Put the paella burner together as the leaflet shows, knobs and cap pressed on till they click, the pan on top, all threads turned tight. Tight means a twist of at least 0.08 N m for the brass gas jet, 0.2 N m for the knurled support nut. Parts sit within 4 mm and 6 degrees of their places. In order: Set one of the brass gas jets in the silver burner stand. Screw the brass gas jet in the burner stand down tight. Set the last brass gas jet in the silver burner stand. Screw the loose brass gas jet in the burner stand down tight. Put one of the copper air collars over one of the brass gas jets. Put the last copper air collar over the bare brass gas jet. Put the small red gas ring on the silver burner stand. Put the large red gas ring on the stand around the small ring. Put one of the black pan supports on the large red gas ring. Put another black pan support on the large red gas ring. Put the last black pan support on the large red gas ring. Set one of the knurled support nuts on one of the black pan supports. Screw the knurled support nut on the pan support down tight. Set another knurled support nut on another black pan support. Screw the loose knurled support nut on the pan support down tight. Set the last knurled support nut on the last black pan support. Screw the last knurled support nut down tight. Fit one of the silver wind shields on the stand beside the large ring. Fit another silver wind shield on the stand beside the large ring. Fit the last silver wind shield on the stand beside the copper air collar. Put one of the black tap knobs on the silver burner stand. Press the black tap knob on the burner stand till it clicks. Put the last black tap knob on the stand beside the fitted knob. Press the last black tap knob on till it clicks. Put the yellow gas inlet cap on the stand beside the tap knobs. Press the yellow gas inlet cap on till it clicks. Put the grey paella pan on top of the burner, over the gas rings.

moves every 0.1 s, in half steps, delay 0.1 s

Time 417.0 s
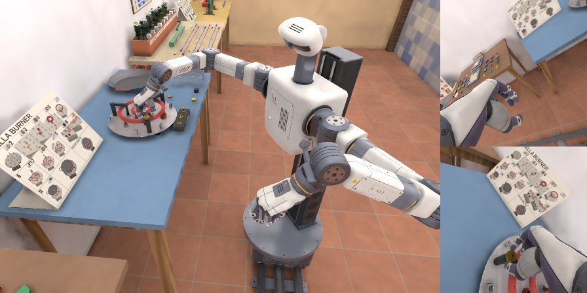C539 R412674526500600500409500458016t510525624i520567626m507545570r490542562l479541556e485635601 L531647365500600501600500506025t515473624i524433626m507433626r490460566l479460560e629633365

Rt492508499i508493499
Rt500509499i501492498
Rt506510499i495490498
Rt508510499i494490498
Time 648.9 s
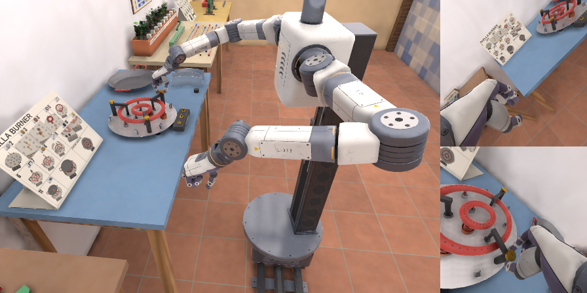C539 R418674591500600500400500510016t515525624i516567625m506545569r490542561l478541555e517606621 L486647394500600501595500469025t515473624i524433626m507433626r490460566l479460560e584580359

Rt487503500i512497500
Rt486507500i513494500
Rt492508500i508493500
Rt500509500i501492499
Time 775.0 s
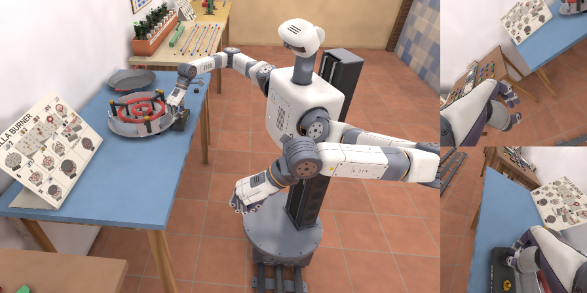C539 R446684541499600499442499419000t515537625i516556626m506543575r490540566l479539560e512642624 L518646371499600501600501497016t515469624i524438625m506438625r490460566l479461559e624608372

R499522502i499500500
R499526502
R499530502
R500534503
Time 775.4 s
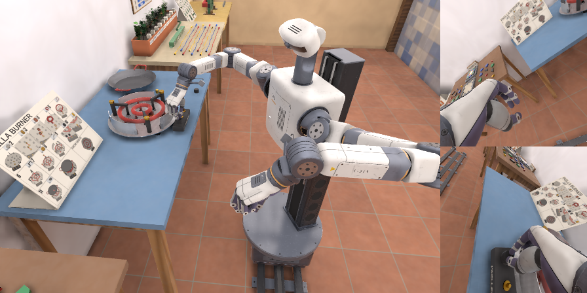C539 R447684541499600499442499419000t515536625i516555625m506543575r490540566l479539560e512642624 L519646371499600501600501497016t515469624i524438625m506438625r490460566l479461559e624608372

R500536503t501502499i500502500
R499540504
R499544502i499502500
R499546502
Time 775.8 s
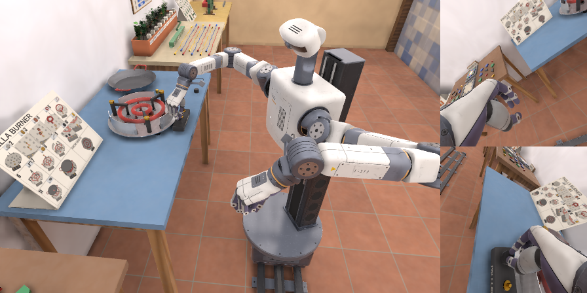C539 R447684541498600499442498419000t515537624i516556625m506543575r490540566l479539560e513642624 L519646371499600501600501497016t515469624i524438625m506438625r490460566l479461559e624608372

R499550502
R499554502
R492506501501500498500
Ri499502501
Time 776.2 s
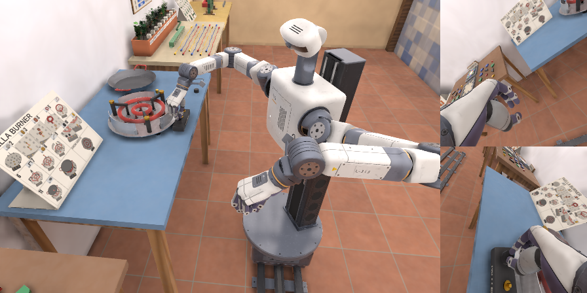C539 R446684541499600500442499419000t515538624i516557625m506543575r490540566l479539560e512643624 L519647371499600501600501497016t515469624i524438625m506438625r490460566l479461559e624608372

Rt501502501
Rt500501500i500499500
R503506500499500502500t499500501 L503500500
hold
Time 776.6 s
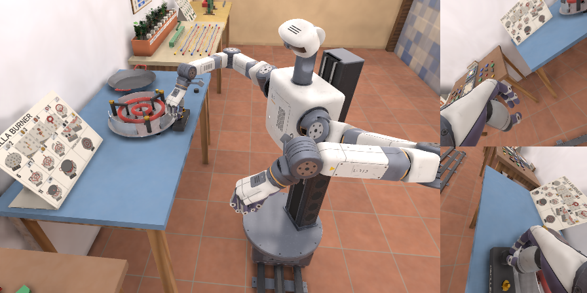C539 R446684541498600499442498419000t515539624i516557626m506543575r490540566l479539560e512643624 L519646371499600501600501497016t515469624i524438625m506438625r490460566l479461559e624608372

R500504500t500498501
R500498500
R500494500
Rt500498500
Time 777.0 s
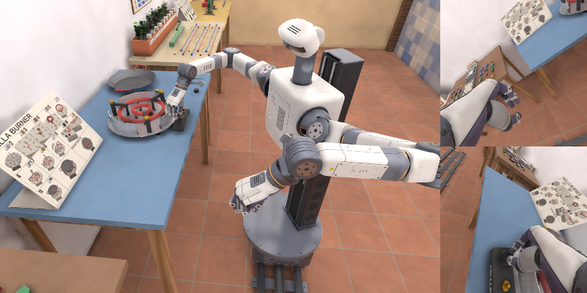C539 R446683541499600499442499419000t515537625i516557626m506543575r490540566l479539560e512643624 L518646371500600500600500497016t515469624i524438625m506438625r490460566l479461559e624608372

hold
hold
hold
R502478517t500494500i499505500
R504458538t500483500i499517500
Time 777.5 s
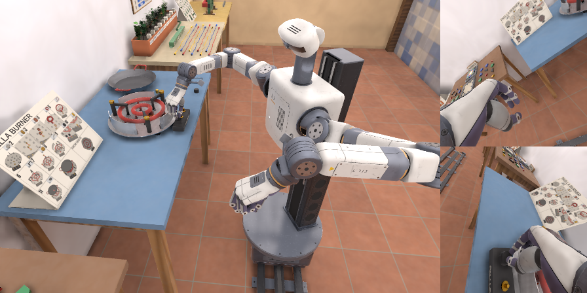C539 R446682542498600499442499419000t515536625i516558625m506543575r490540566l479539560e513642624 L518646371500600501600500497016t515469624i524438625m506438625r490460566l479461559e624608372

R508464569t500481500i499519500
R513486592
R514504607
R513510608501500498500
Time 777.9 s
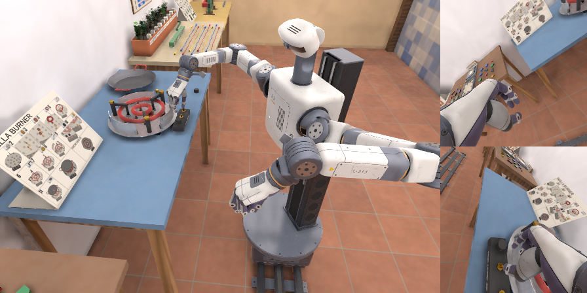C539 R448678559498600499442498419027t515518625i515576626m506543575r490540566l479539560e526636630 L518646371499600501600501497016t515469624i524438625m506438625r490460566l479461559e624608372

R513512608
R514512607
R513514608
R513514608e545488507
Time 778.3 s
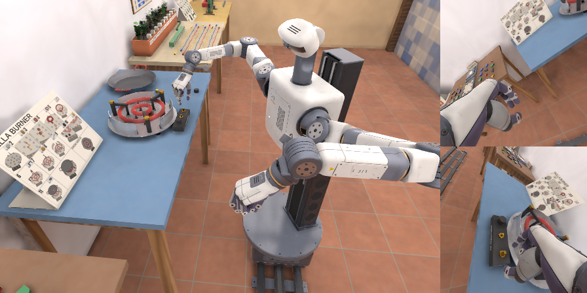C539 R452680581499600499441499419028t515517625i515577626m506543575r490540566l479539560e539630633 L518646371499600501600501497016t515469624i524438625m506438625r490460566l479461559e624608372

R513514608
R514512607501498498500
R513512608
R513512608501500498500
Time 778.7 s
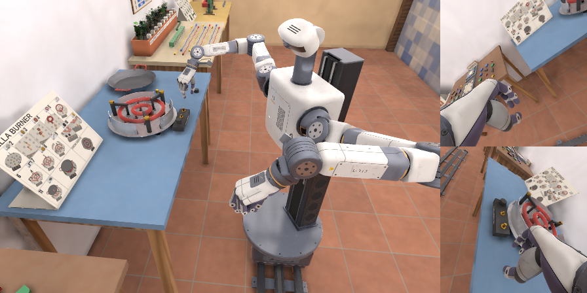C539 R455682603499600500442499419028t515517625i515577626m506543575r490540566l479539560e547628634 L518646371499600501600501497016t515469624i524438625m506438625r490460566l479461559e624608372

R513512605
R513512608
R513512608
R514514604
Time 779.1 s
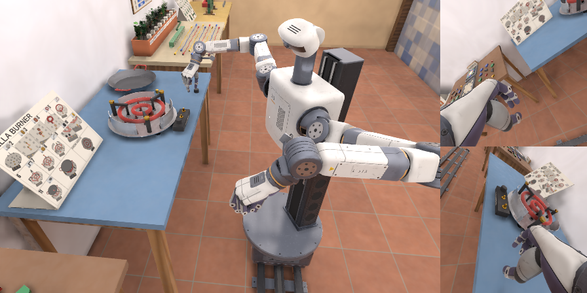C539 R458685623500600500442499419028t515517625i515577626m506543575r490540566l479539560e549629634 L518646371499600501600501497016t515469624i524438625m506438625r490460566l479461559e624608372

R512510587
R509508567
R504504538
R502502514
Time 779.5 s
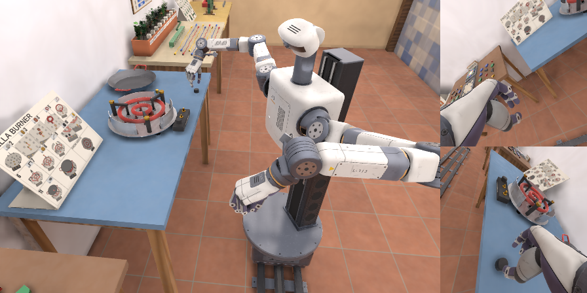C539 R460687640500600500442499419028t515517625i515577626m506543575r490540566l479539560e547630634 L518646371499600501600501497016t515469624i524438625m506438625r490460566l479461559e624608372

hold
R500500500
hold
R500510500
R501526498501500498500
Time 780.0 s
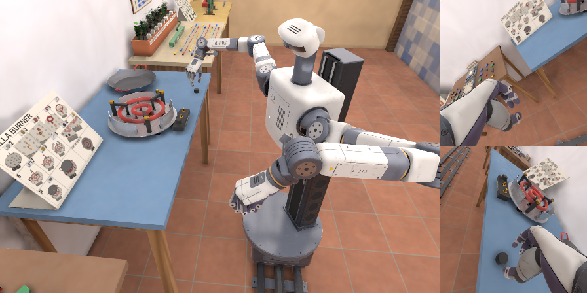C539 R460687640500600500442500419028t515517625i515577626m506543575r490540566l479539560e547630634 L518646371500600501600501497016t515469624i524438625m506438625r490460566l479461559e624608372

R501540498
R501544498
R500540500
R500532500
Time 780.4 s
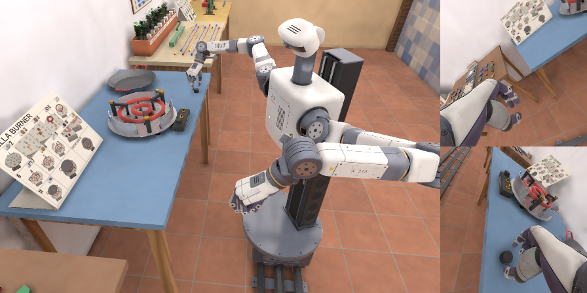C539 R460695640501600500442501419028t515517625i515577626m506543575r490540566l479539560e545631634 L518646371500600501600500497016t515469624i524438625m506438625r490460566l479461559e624608372

R500520500
R500510500
hold
hold
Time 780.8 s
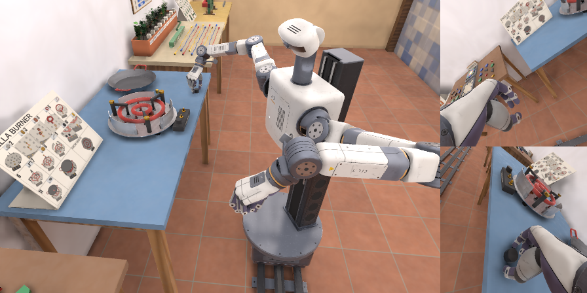C539 R460698640500600500442501419028t515517625i515577626m506543575r490540566l479539560e545631634 L518646371500600501600501497016t515469624i524438625m506438625r490460566l479461559e624608372

hold
Rt500506500i500494500
hold
Rt500506500i500494500
Rt500505500i500494500
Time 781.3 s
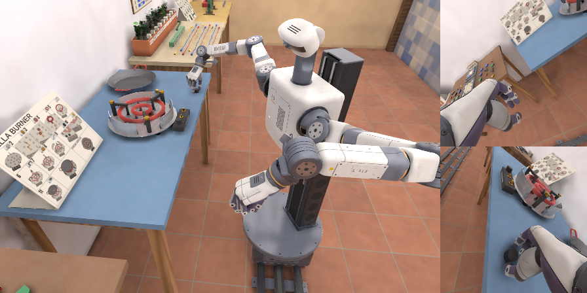C539 R460698640500600500442501419019t515523625i515570626m507543575r490540566l479539560e545631634 L518646371500600501600501497016t515469624i524438625m506438625r490460566l479461559e624608372

Rt500505500i500494500
Rt500505500i500494500
Rt501504499i501495499m500500499
Rt501510497i502489497m500500497r500500498l500500498
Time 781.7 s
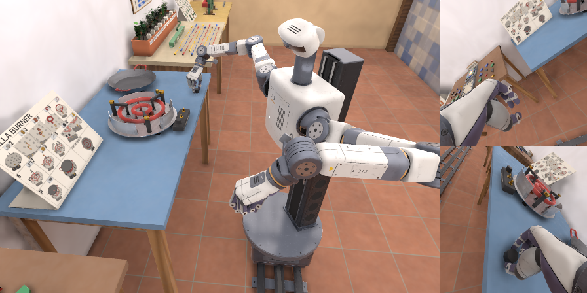C539 R460698640500600500442501419016t515524625i515568626m507543574r490540566l479539560e545631634 L518646371500600501600501497016t515469624i524438625m506438625r490460566l479461559e624608372

Rt501517495i502483495r500500497l501500497
Rt501518495m500500497
Rt501518495i502483494m500500497r500500497l501501497
Rm500500497r500500497
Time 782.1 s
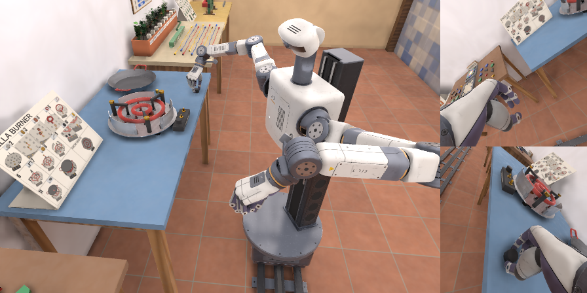C539 R460698640500600500442501419014t515526624i515566625m507544570r490540562l479540556e545631634 L518646371500600501600501497016t515469624i524438625m506438625r490460566l479461559e624608372

Ri503482495m500500497l500500498
Ri503483495m500500497r500500497l500500498
hold
R500494497m500500497r500501497l500501498
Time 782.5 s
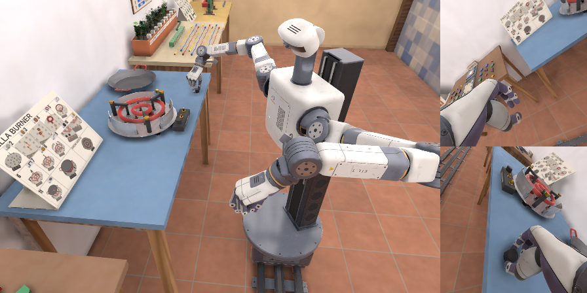C539 R460698640500600500442501419014t515526624i515567625m507544567r490540559l479540554e545631634 L518646371500600501600501497016t515469624i524438625m506438625r490460566l479461559e624608372

R498468489
R498442476m500500497l500501498
R494434448m500501498r499501498
R489440419
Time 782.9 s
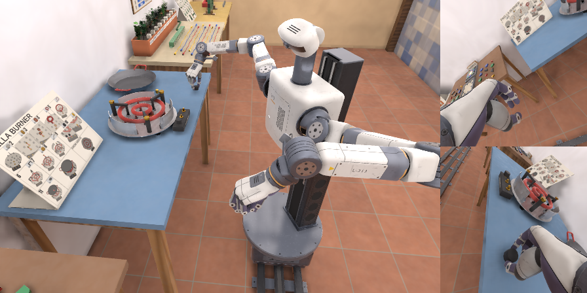C539 R459688632500600501442501419014t515526624i515567625m507544563r490541557l479541552e547630634 L518646371499600500600501497016t515469624i524438625m506438625r490460566l479461559e624608372

R486458396
R486474389
R486484386t500517496r500502499l500501499
R486486386
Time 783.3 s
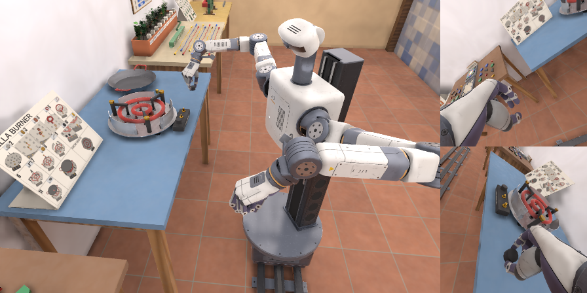C539 R456682613501600501442501419015t515526624i515567625m507545563r490542556l478541551e548628634 L518646371500600500600500497016t515469624i524438625m506438625r490460566l479461559e624608372

R485486388
R485486388
R485486388
R485486388
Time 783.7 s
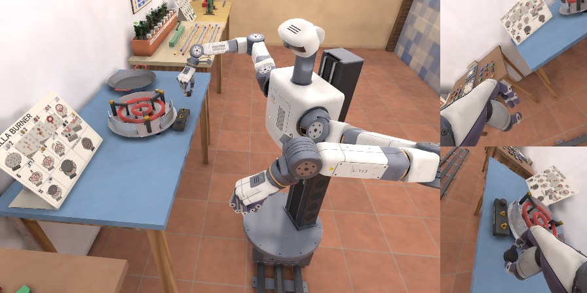C539 R453679587501600501442501419015t515526624i515567625m507545563r490543555l478542550e542629633 L518646371500600500600500497016t515469624i524438625m506438625r490460566l479461559e624608372

R484486385497498500500
R484488385
R485494388
R487502395
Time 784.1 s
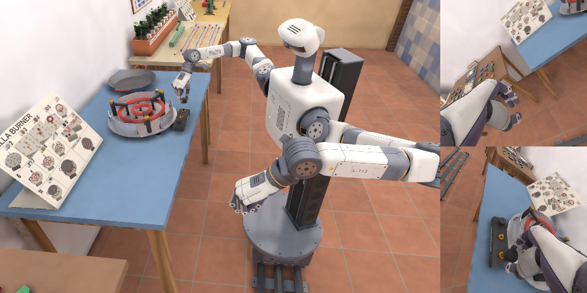C539 R449677567500600500443500418015t515526624i515567625m507545563r490543555l478542550e530634631 L518646371500600500600500497016t515469624i524438625m506438625r490460566l479461559e624608372

R489522422
R494538452
R499532479
hold
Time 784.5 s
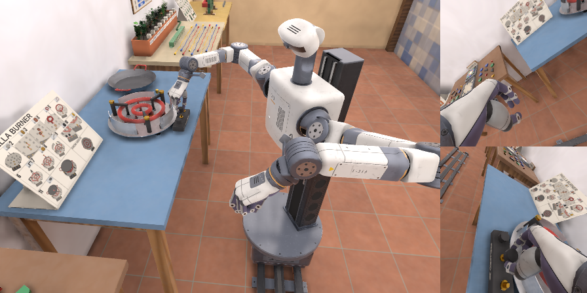C539 R448683555500600500442500418015t515526624i515567625m507545563r490543555l478542550e522638629 L518646371500600500600500497016t515469624i524438625m506438625r490460566l479461559e624608372

hold
hold
R499502502
R498506503502500501500
R498510503
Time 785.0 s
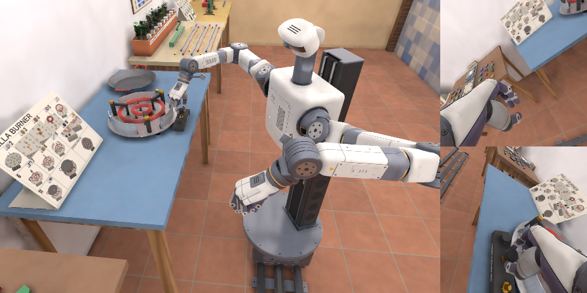C539 R448683555500600500442500418015t515526624i515567625m507545563r490543555l478542550e522638629 L518646371500600501600500497016t515469624i524438625m506438625r490460566l479461559e624608372

R499510502
R499510502
R499510502
R500508500
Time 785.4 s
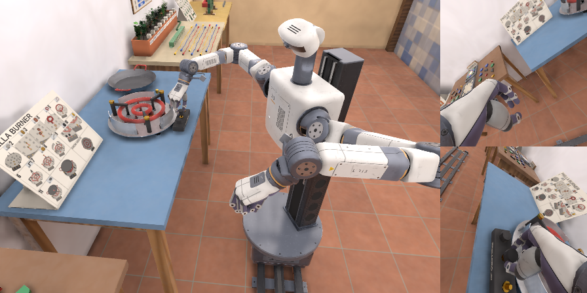C539 R447685555500600500442500418015t515526624i515567625m507545563r490543555l478542550e522638629 L518646371500600501600501497016t515469624i524438625m506438625r490460566l479461559e624608372

R500508500
R500510500
R500512500
R500512500
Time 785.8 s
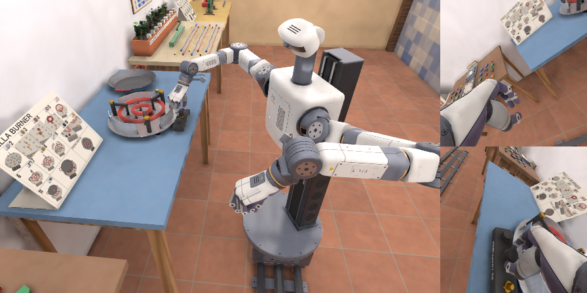C539 R447687555500600500442500418014t515526624i515567625m507545563r490543555l478542550e522638629 L518646371499600501600501497016t515469624i524438625m506438625r490460566l479461559e624608372

R500512500
R499510502
hold
R500500500
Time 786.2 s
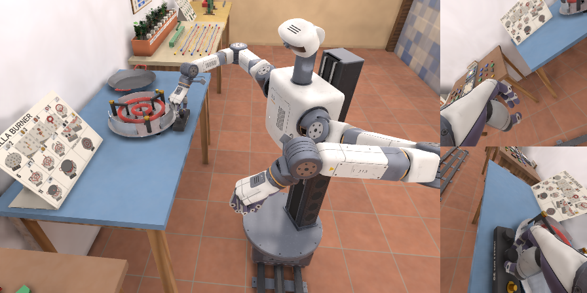C539 R447689555500600500443500418014t515526624i515567625m507545563r490543555l478542550e522638629 L518646371499600501600501497016t515469624i524438625m506438625r490460566l479461559e624608372

hold
hold
R499500502
hold
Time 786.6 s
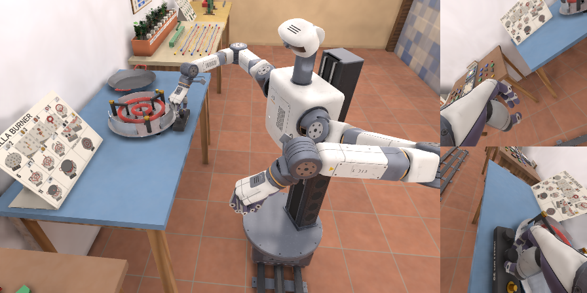C539 R447689555500600500442500418014t515526624i515567625m507545563r490543555l478542550e522638629 L518646371499600501600501497016t515469624i524438625m506438625r490460566l479461559e624608372

hold
Rt500514496i502486496
Rt500505499i501494499
Rt500499500i500501500
Rt500497500i500503500
Rt500495500i500505500
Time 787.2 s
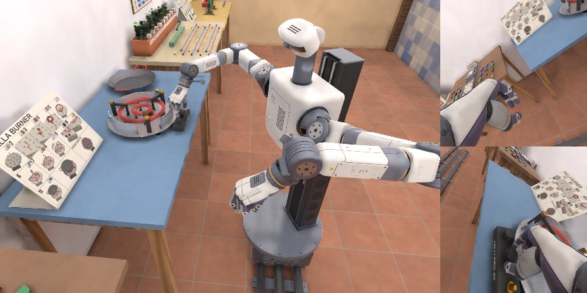C539 R447688555500600500442500418017t515525624i515568626m507545563r490543555l478542550e522638629 L518646371499600501600501497016t515469624i524438625m506438625r490460566l479461559e624608372

hold
Rm500499503r500499502l500499501
Rt500499500m500500506r500496504l501498505
Rm500499507r500499505l500498504
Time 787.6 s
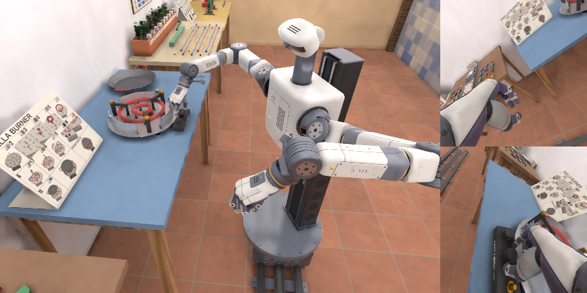C539 R447689555500600500442500418023t515521624i515572626m507544565r490543556l478542551e522638629 L518646371500600501600501497016t515469624i524438625m506438625r490460566l479461559e624608372

Rm499500506r500499503l501498506
Rm499500505r500501504
Rr500500504l501499504
Rm500500502
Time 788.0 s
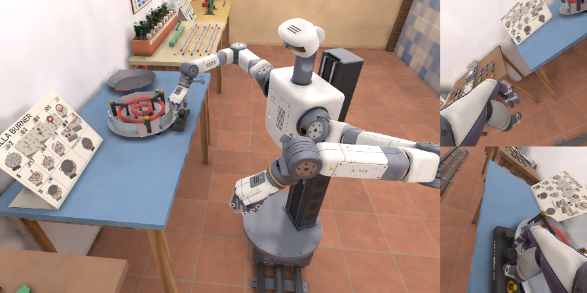C539 R447689555500600500442500418023t515520624i516573626m506544573r490541563l479539558e522638629 L518646371500600501600501497016t515469624i524438625m506438625r490460566l479461559e624608372

Rr500500502
Rr500500502
R500494500r500499502
R500482500r500499502
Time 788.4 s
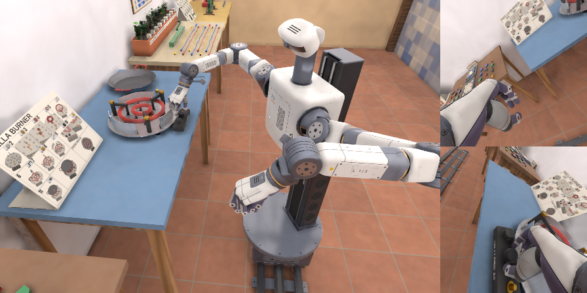C539 R447689555500600500442500418023t515520624i516573626m506543574r490541565l479539559e522638629 L518646371500600501600501497016t515469624i524438625m506438625r490460566l479461559e624608372

R500472500r500499502
R503470500r500500501
R503476500
Rr500500499
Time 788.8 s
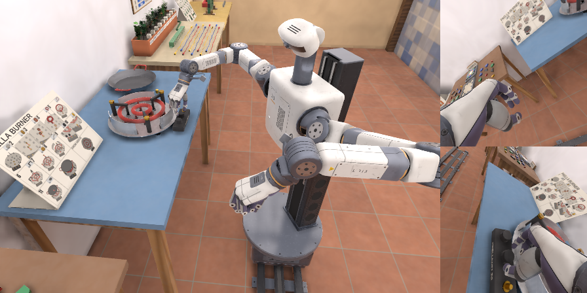C539 R448683555500600500443500418023t515520624i516573626m506543574r490540567l479539559e522638629 L518646371500600501600501497016t515469624i524438625m506438625r490460566l479461559e624608372

hold
hold
hold
R500500500t500505500i500494500
hold
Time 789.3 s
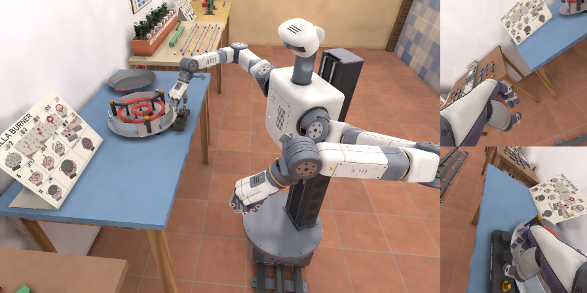C539 R448682555500600500442500418021t515521624i516572626m506543574r490540566l479539559e522638629 L518646371500600501600501497016t515469624i524438625m506438625r490460566l479461559e624608372

Rt500505500i500494500
Rt500504500i500494500
Rt500504500i500494500
Rt500504500i500494500
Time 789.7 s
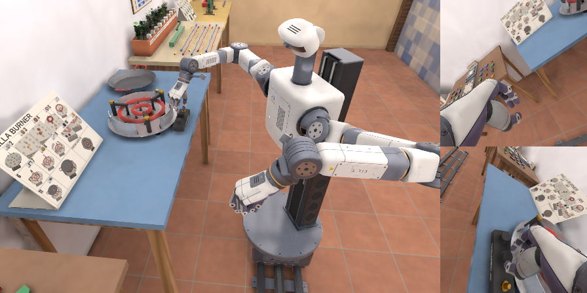C539 R448682555500600500442500418012t515527624i516564626m506543574r490540566l479539559e522638629 L518646371500600501600501497016t515469624i524438625m506438625r490460566l479461559e624608372

Rt499504500i500493500
Rt499504500
Rt499504500
Rt500505500
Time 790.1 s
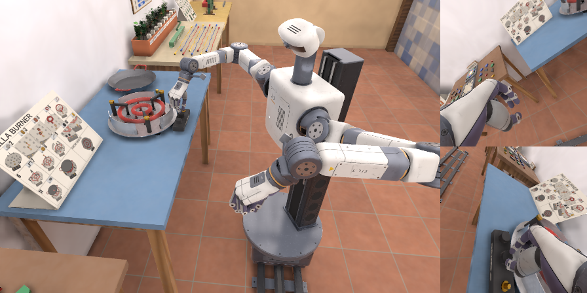C539 R448682555500600500442500418004t515532624i516557626m506544574r490540566l479539559e522638629 L518646371500600501600501497016t515469624i524438625m506438625r490460566l479461559e624608372

Rt500505500
Rt501503499i501496499
Rt500502500i500499500
Rt500501500
hold
